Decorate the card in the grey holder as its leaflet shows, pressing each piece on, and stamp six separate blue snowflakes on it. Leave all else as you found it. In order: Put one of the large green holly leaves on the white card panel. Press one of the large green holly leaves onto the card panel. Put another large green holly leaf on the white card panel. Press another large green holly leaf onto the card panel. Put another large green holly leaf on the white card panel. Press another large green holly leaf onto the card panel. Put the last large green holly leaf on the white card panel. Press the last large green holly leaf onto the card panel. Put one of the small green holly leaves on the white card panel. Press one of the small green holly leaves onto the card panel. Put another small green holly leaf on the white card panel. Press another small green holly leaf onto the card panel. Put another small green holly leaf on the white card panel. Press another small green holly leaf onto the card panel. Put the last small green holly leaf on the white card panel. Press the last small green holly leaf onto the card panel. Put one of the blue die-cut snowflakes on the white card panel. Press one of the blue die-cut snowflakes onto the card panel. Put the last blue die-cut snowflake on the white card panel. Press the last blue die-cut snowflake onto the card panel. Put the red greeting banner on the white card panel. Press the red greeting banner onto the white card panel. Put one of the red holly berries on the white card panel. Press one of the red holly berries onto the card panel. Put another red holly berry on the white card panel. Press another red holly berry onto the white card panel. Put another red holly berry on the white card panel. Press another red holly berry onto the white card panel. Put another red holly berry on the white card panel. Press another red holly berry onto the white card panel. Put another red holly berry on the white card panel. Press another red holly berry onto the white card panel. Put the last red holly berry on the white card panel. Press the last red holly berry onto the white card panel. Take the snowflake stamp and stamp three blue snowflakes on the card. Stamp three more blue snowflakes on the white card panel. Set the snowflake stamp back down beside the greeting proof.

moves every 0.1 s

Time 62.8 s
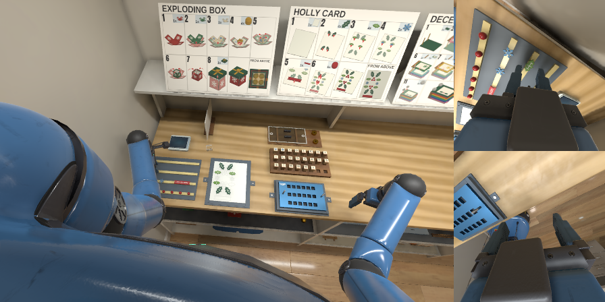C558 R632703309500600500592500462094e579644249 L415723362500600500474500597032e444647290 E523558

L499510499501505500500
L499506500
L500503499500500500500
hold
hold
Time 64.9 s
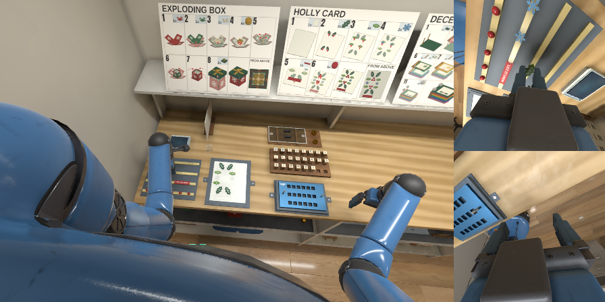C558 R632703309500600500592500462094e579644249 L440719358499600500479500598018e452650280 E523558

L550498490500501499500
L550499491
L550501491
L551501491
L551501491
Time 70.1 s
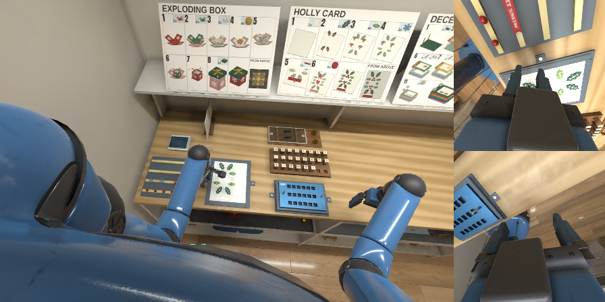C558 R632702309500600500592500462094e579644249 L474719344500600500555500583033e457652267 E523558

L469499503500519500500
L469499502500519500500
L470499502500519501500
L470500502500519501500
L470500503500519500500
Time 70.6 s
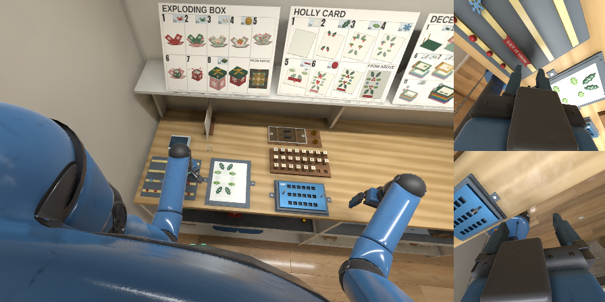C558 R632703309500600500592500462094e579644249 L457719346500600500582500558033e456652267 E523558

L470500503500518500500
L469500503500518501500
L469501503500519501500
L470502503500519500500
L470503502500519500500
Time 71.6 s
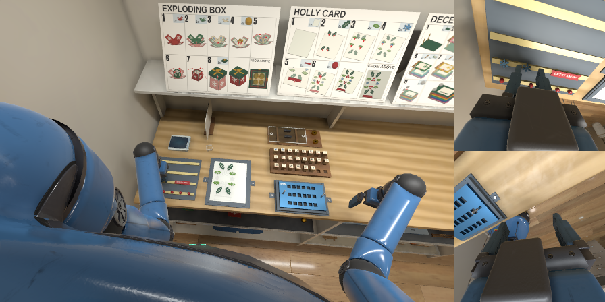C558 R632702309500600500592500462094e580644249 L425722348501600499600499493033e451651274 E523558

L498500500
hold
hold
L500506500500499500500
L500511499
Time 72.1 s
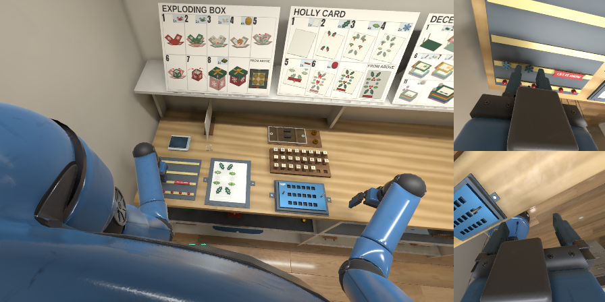C558 R632703309500600500592500462094e579644249 L425723349500600499600500491033e451651275 E523558

L500510499501499500500
L500506500
L500502500
hold
L500500500500500500467
hold
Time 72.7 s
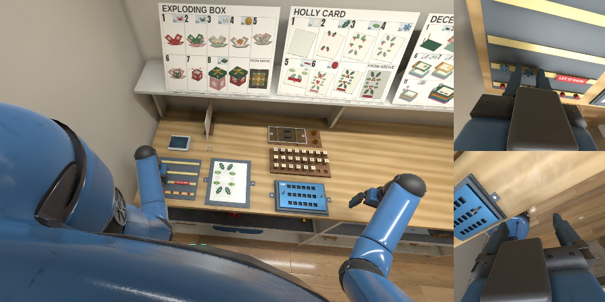C558 R632703309500600500592500462094e579644249 L425726348500600500600500492033e451651275 E523558

hold
hold
hold
hold
hold
hold
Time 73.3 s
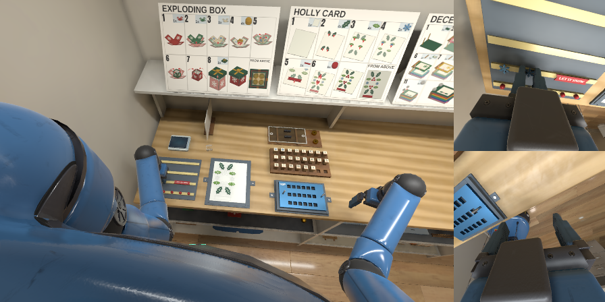C558 R632703309500600500592500462094e579644249 L425726348500600500600500492019e451651275 E523558

L500493500
L502487500
L512487500
L524490501
L536491503
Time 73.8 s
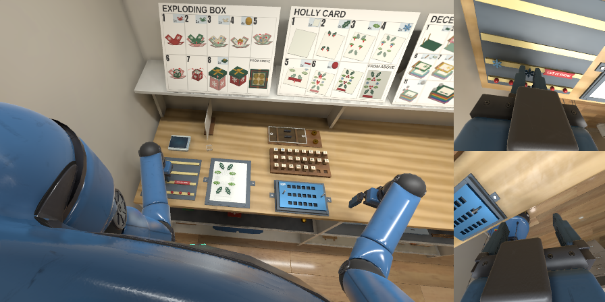C558 R632702309500600500592500462094e580644249 L432721349499600500600501492019e453651273 E523558

L543493504
L546496503
L547498503
L547499504
L547501504
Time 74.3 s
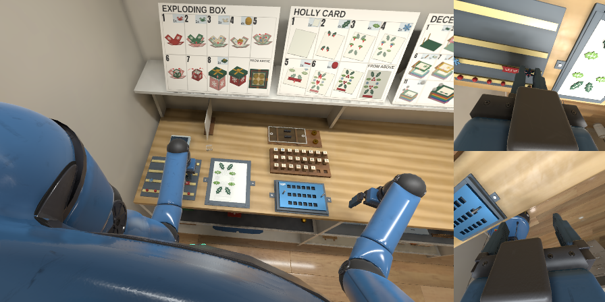C558 R632702309500600500592500462094e579644249 L458719351499600500600501492019e456651271 E523558

L547502504
L547504504
L547507504
L545509504
L537510503
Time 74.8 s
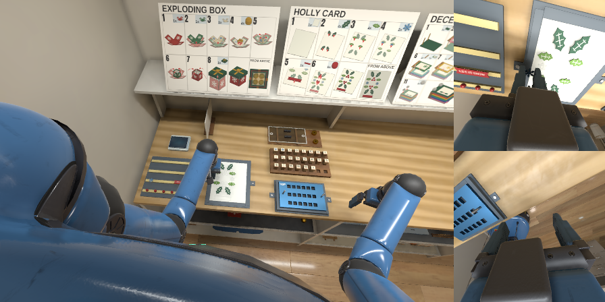C558 R632703309500600500592500462094e579644249 L483723353499600500600501492019e460651277 E523558

L526509502
L513505501500500499500
hold
L500499500
hold
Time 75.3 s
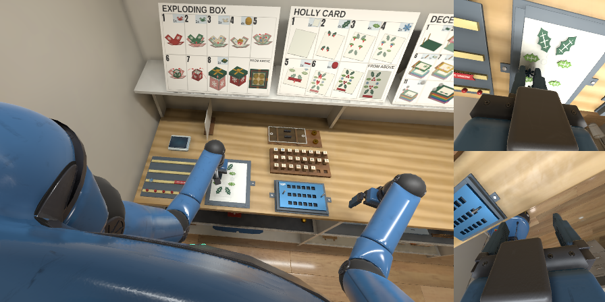C558 R632702309500600500592500462094e579644249 L489725354500600500600500492019e462650280 E523558

L500500500
L500504500
L500508500
L500507501
L500504501500500500510
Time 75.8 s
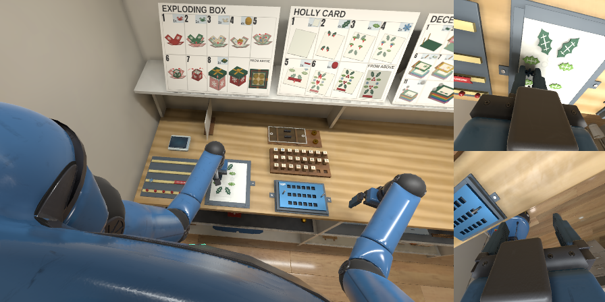C558 R632703309500600500592500462094e579644249 L489727354500600500600500492019e462650281 E523558

L500502500500500500506
hold
hold
hold
hold
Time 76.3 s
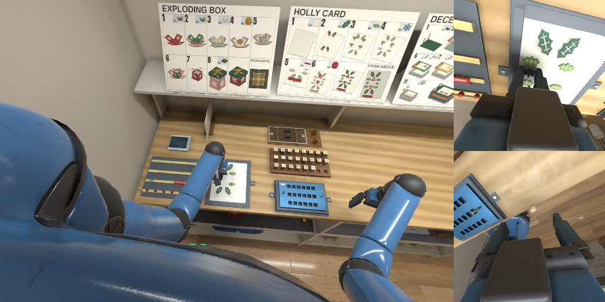C558 R632703309500600500592500462094e579644249 L489728354500600500600500492025e462650281 E523558

hold
hold
L500495500
L498492500
L491495500
L486500501
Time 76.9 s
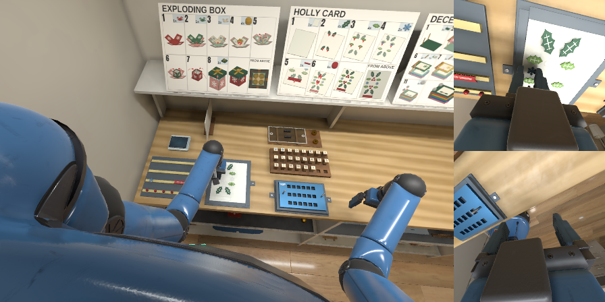C558 R632703309500600500592500462094e579644249 L486726354500600500600500492025e461650280 E523558

L489505501
L496506500
L500504500
hold
hold
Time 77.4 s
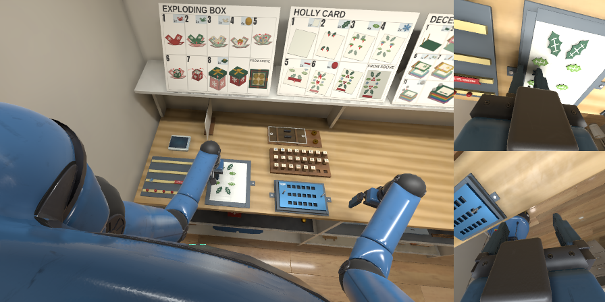C558 R632702309500600500592500462094e579644249 L484727355500600500600500492025e461650281 E523558

hold
L500496499
L498490499500500500508
L486488499
L472489498
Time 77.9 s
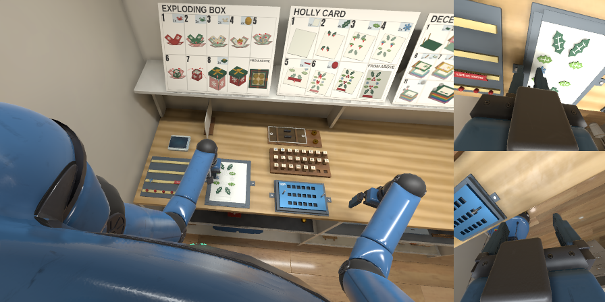C558 R632703309500600500592500462094e579644249 L480723354500600500600500492029e460650278 E523558

L460490497
L451491497
L448493497
L447495497
L447497497500501501500
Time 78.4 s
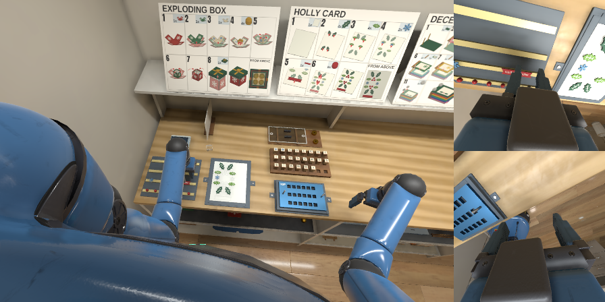C558 R632702309500600500592500462094e580644249 L453719352501600500600499492033e456651273 E523558

L447498497
L447499497
L447501497
L447504497
L449505498
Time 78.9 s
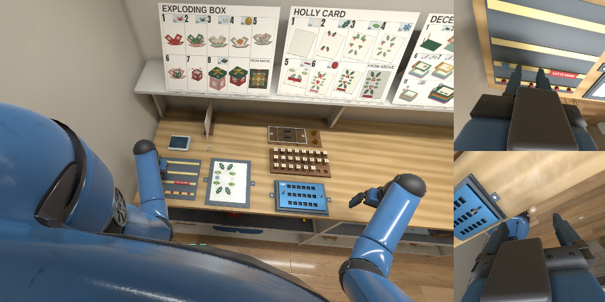C558 R632702309500600500592500462094e579644249 L423720350501600500600499491033e451651275 E523558

L458506498
L470506499
L484504499
hold
L500499500500501500500
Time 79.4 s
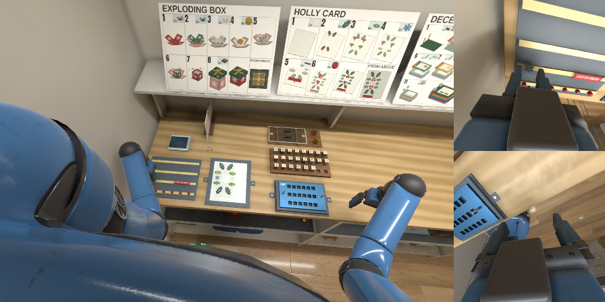C558 R632702309500600500592500462094e579644249 L412722349500600500600500491033e448650279 E523558

hold
L500500500
L500501500
L500506500500498500500
L500511500500497501500
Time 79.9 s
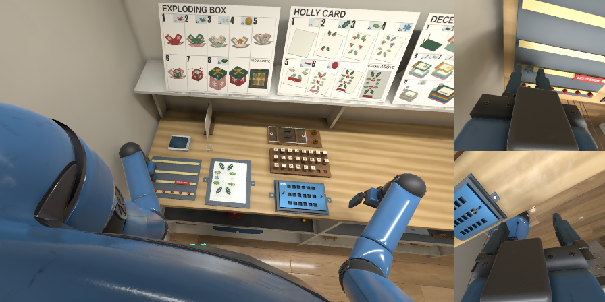C558 R632702309500600500592500462094e579644249 L412724349500600500600500492033e447650279 E523558

L500510500
L500506500500500500500
L499503500
hold
hold
L500499500500500500467
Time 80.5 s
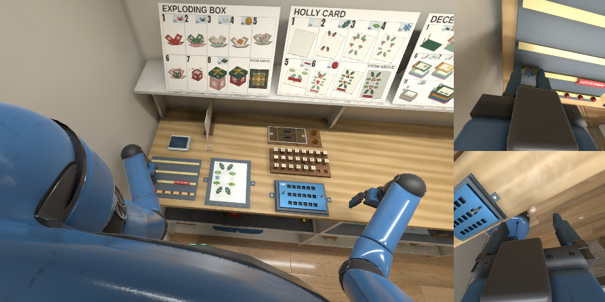C558 R632702309500600500592500462094e579644249 L412726349500600500600500492033e447650280 E523558

hold
hold
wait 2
L500500500
hold
hold
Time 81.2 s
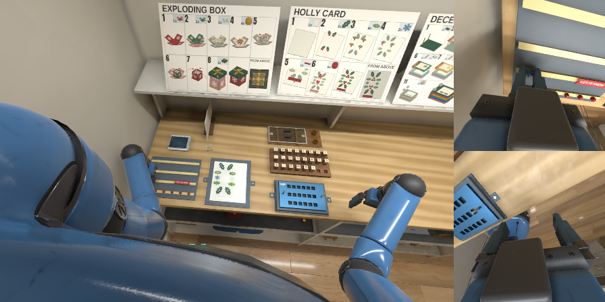C558 R632702309500600500592500462094e579644249 L412726349500600500600500492019e447650280 E523558

L500493500
L502488500
L513489500
L527491500
L540492500
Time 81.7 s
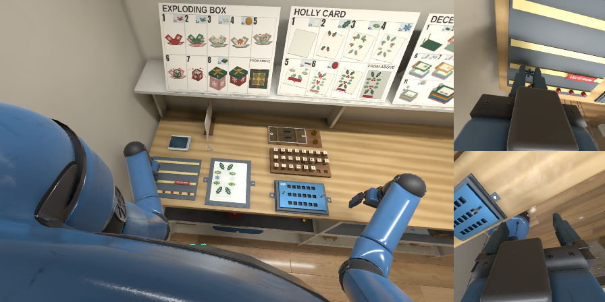C558 R632702309500600500592500462094e580644249 L418722350500600500600500492019e450651277 E523558

L549492501
L552494501
L552497501
L551499502
L551500501
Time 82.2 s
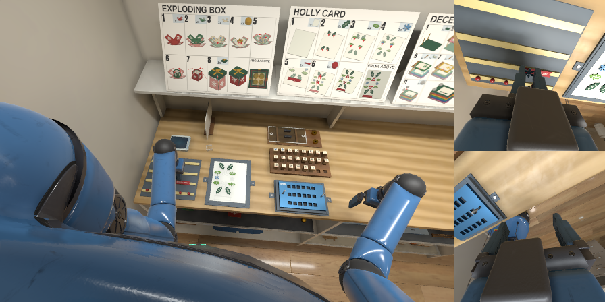C558 R632703309500600500592500462094e579644249 L446719351499600500600501492019e455651272 E523558

L552500501
L552501501
L552501502
L552502502
L552504502
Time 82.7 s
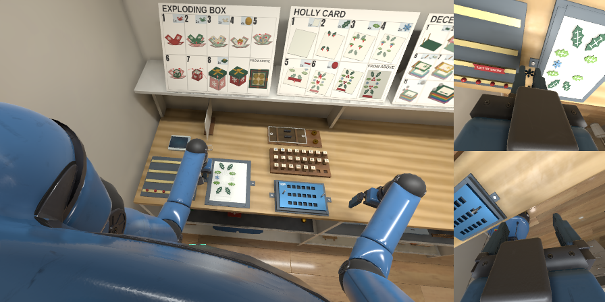C558 R632703309500600500592500462094e579644249 L475720351499600500600501492019e458651274 E523558

L552505502
L552507501
L551508502
L541508502
L529507501
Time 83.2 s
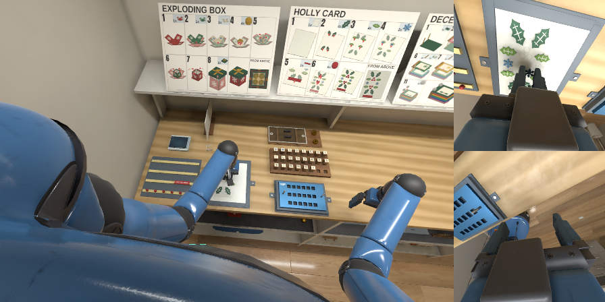C558 R632703309500600500592500462094e579644249 L502724352499600500600501492019e466649283 E523558

L515504501
hold
L500499500
hold
L500500500500501500500
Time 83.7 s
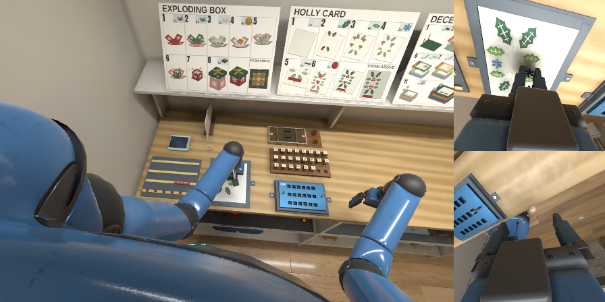C558 R632702309500600500592500462094e580644249 L506725352500600500600500492019e468648284 E523558

L501504500
L501508501
L500507501
L500504500500500500510
L500502499500500500506
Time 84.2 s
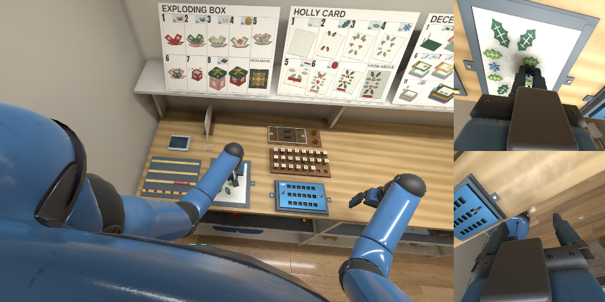C558 R632703309500600500592500462094e579644249 L506728352500600500600500492019e468648285 E523558

hold
hold
hold
hold
hold
hold
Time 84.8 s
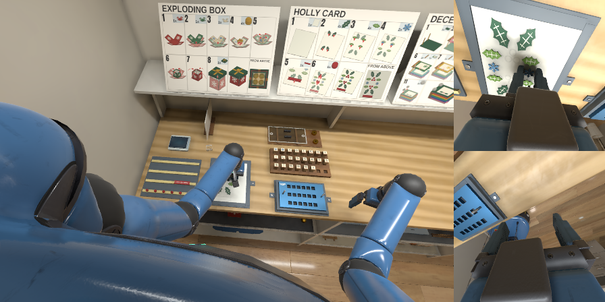C558 R632703309500600500592500462094e579644249 L506728352500600500600500491025e468648285 E523558

L499495500
L498492500
L492495500
L486500501
L489504501
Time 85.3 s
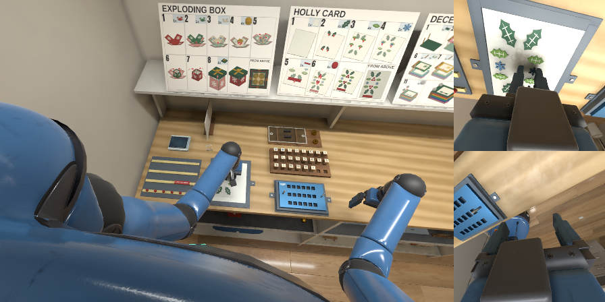C558 R632703309500600500592500462094e579644249 L503726353500600500600500491025e467649284 E523558

L496506501
hold
L500503500
hold
hold
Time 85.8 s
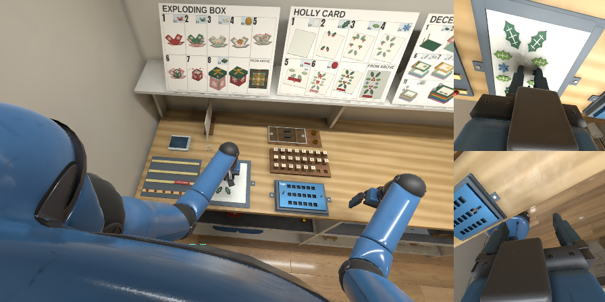C558 R632703309500600500592500462094e579644249 L502727353500600500600500491025e466649285 E523558

L500497500
L499491500500499500504
L494489499500492500500
L487491498500484500500
L482492498500481500500
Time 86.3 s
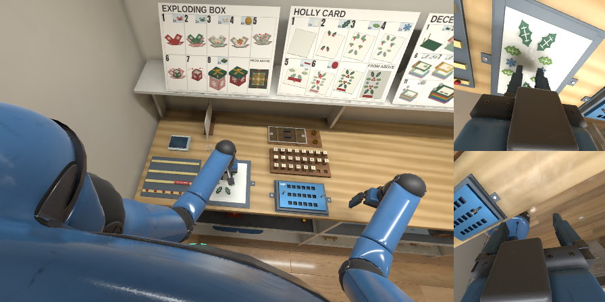C558 R632703309500600500592500462094e579644249 L498723352500600500600500508029e465649282 E523558

L478492497500481500500
L477494497500481500500
L477495498500482500500
L477496498500482501500
L476497497500481501500
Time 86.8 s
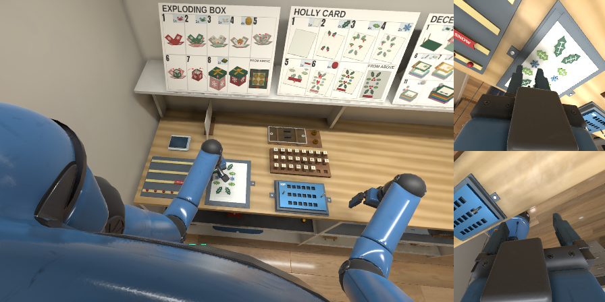C558 R632703309500600500592500462094e579644249 L485720351500600500590500543029e460651276 E523558

L476498497500481500500
L477498497500481500500
L477499497500481500500
L477499498500482501500
L477499498500482501500
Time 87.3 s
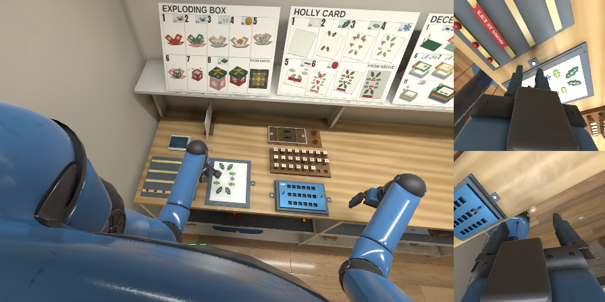C558 R632702309500600500592500462094e579644249 L472719349500600500569500572029e457651272 E523558

L477499497500481500500
L477500497500481500500
L476500497500481501500
L476501497500482501500
L477503497500482500500
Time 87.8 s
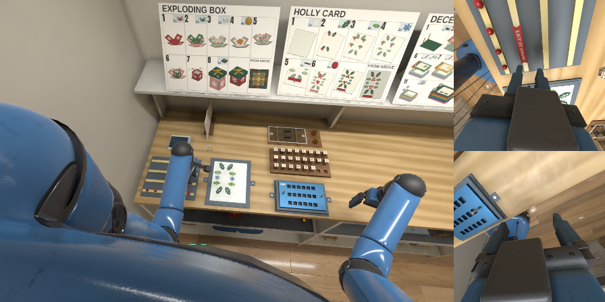C558 R632702309500600500592500462094e579644249 L459719348500600500538500592029e456652269 E523558

L477504498500481500500
L478505498500482500500
L482505498500484501500
L487504498500487501500
L493502499500493500500
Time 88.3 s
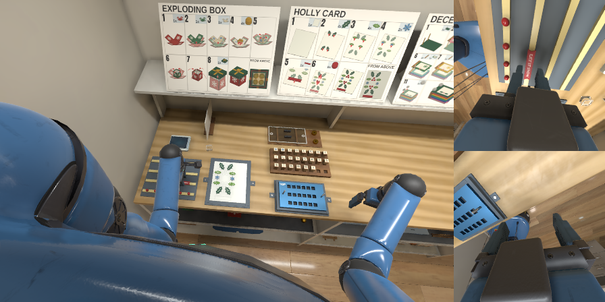C558 R632702309500600500592500462094e579644249 L449722347500600500509500600029e455652268 E523558

L498501500
hold
hold
L499505500
L498511499501499500500
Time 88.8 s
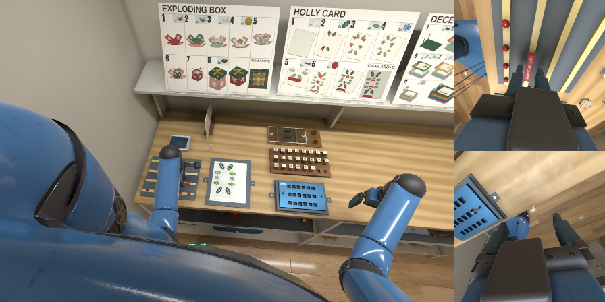C558 R632703309500600500592500462094e579644249 L449724347500600500509500600029e455652268 E523558

L498510499
L500506500
L500502500
hold
L500500500500500500471
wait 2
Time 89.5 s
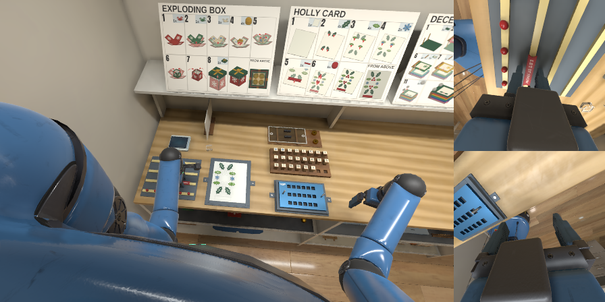C558 R632703309500600500592500462094e579644249 L448726347500600501508499600029e455652268 E523558

hold
hold
hold
hold
hold
L500493500
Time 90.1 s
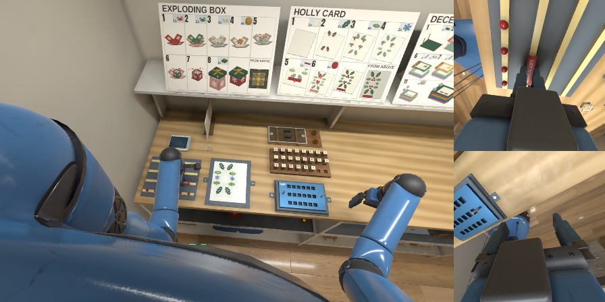C558 R632703309500600500592500462094e579644249 L448726347500600501508499600015e455652268 E523558

L502487499
L511487495
L521489491
L531491488
L538493486
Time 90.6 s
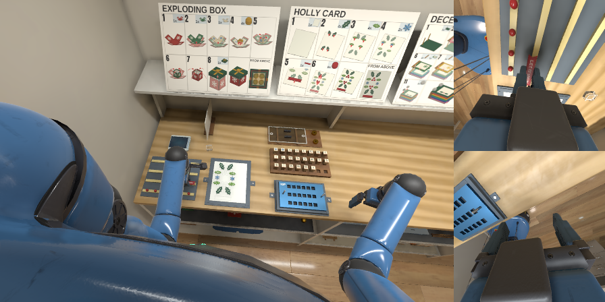C558 R632702309500600500592500462094e579644249 L457720343500600501508499600015e456652264 E523558

L541496484499500500500
L541499484
L541502484
L541503485
L541506485
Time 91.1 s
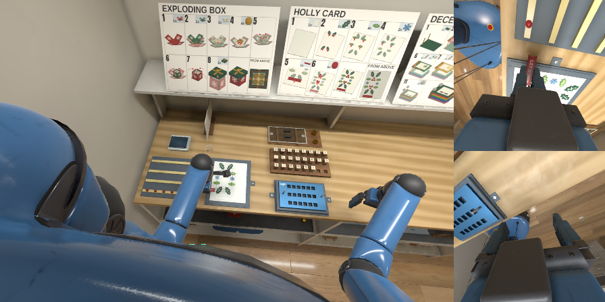C558 R632702309500600500592500462094e579644249 L480720335499600500508500600015e455652260 E523558

L540510485
L532511488
L522510492
L512506496
hold
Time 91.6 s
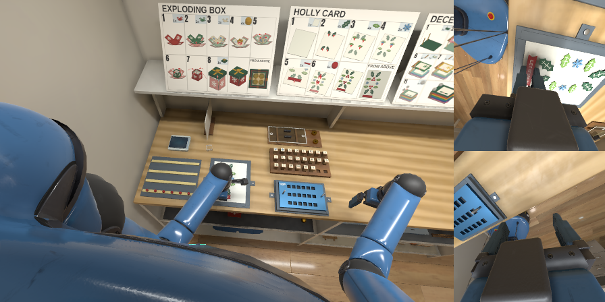C558 R632703309500600500592500462094e579644249 L495725329499600500508500600015e455652262 E523558

hold
hold
L500505499
L500509499
L500507500
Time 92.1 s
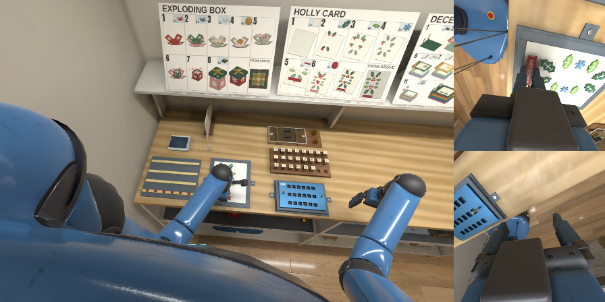C558 R632703309500600500592500462094e579644249 L495727329500600500508500600015e455652262 E523558

L500504501500501500510
L500502501500501500506
hold
hold
hold
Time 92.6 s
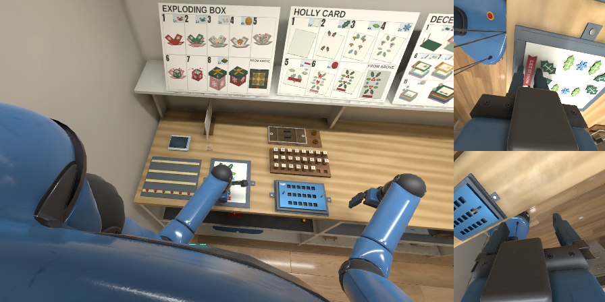C558 R632703309500600500592500462094e579644249 L495728329500600500509500600022e455652262 E523558

hold
L500499499
hold
hold
hold
